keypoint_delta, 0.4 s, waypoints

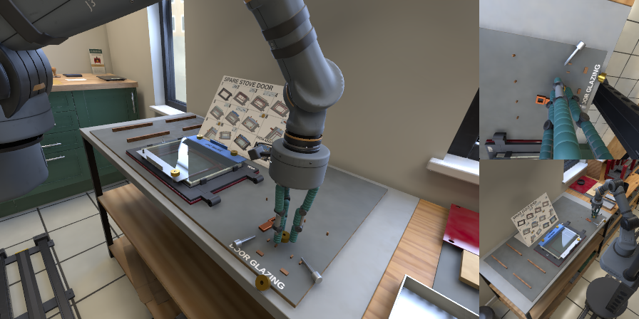R 119 344 380, 0 100 0, 13 0 -99, 23. Base. Camera 385, 3 43 90, 100 -7 0

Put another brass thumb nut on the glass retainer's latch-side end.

R472443524492500473503499525 B500500500
